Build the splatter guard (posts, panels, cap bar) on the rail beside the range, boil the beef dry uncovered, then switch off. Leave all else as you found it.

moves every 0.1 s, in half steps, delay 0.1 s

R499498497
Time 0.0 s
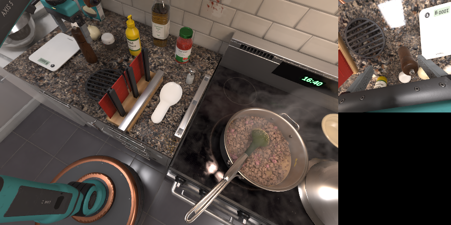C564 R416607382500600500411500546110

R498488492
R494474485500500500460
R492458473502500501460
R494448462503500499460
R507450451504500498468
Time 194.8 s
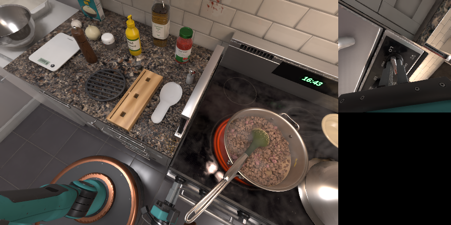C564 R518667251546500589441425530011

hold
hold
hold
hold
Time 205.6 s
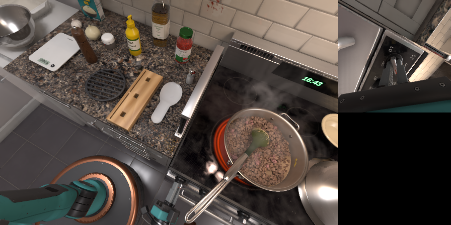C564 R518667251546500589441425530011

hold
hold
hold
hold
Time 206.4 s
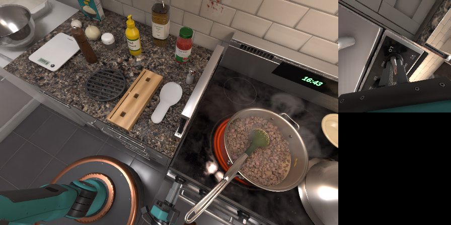C564 R518667251546500589441425530011

hold
hold
hold
hold
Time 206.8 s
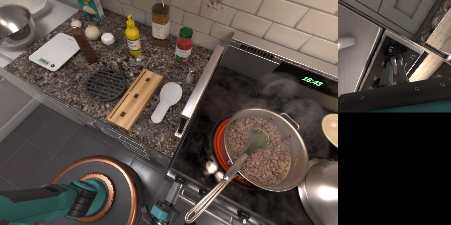C564 R518667251546500589441425530011

hold
hold
hold
hold
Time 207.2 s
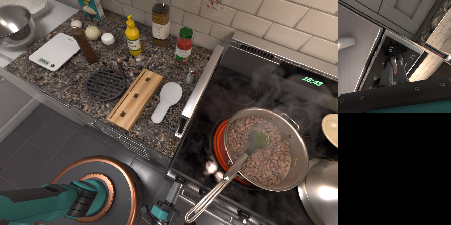C564 R518667251546500589441425530011

hold
hold
hold
hold
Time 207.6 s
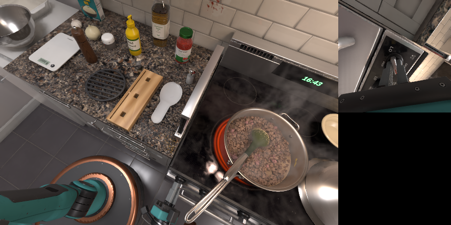C564 R518667251546500589441425530011

hold
hold
hold
hold
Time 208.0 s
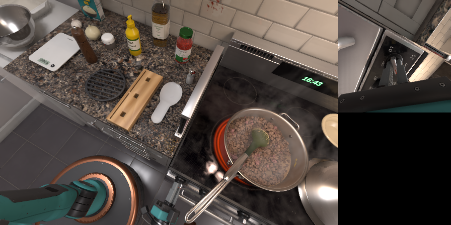C564 R518667251546500589441425530011

hold
hold
hold
hold
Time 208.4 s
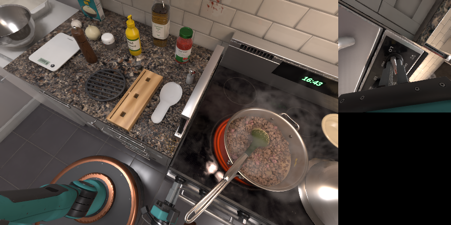C564 R518667251546500589441425530011

hold
hold
hold
hold
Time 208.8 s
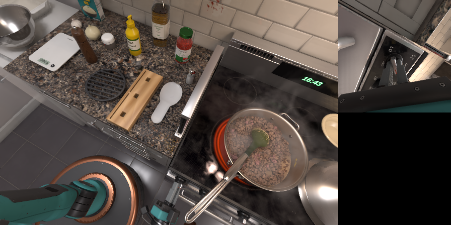C564 R518667251546500589441425530011

hold
hold
hold
hold
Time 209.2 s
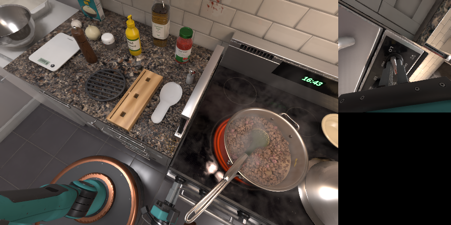C564 R518667251546500589441425530011

hold
hold
hold
hold
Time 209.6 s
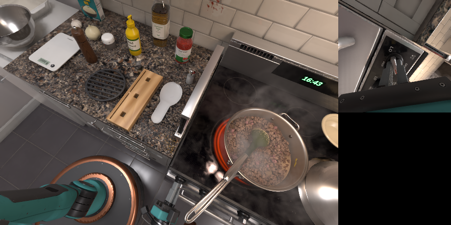C564 R518667251546500589441425530011

hold
hold
hold
hold
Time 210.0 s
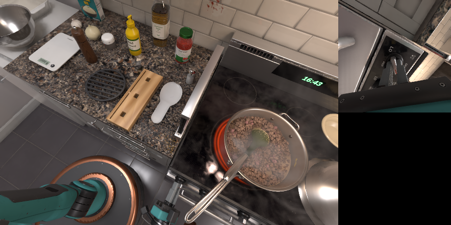C564 R518667251546500589441425530011

hold
hold
hold
hold
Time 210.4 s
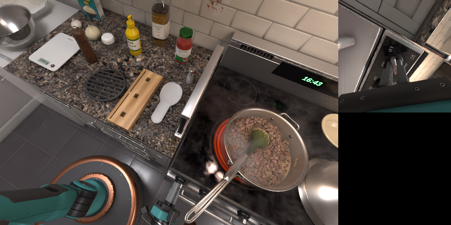C564 R518667251546500589441425530011

hold
hold
hold
hold
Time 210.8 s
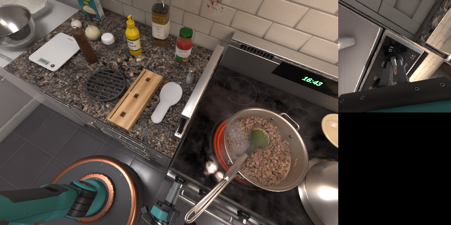C564 R518667251546500589441425530011

hold
hold
hold
hold
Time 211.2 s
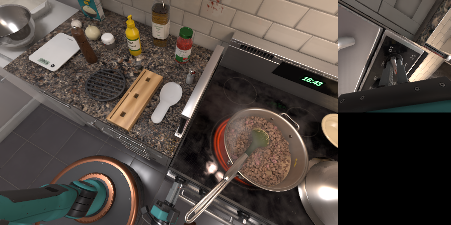C564 R518667251546500589441425530011

hold
hold
hold
hold
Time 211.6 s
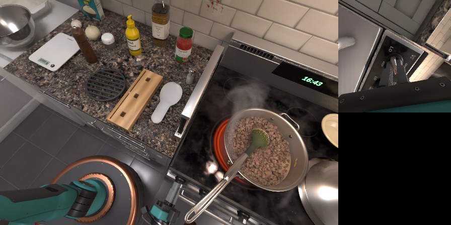C564 R518667251546500589441425530011

hold
hold
hold
hold
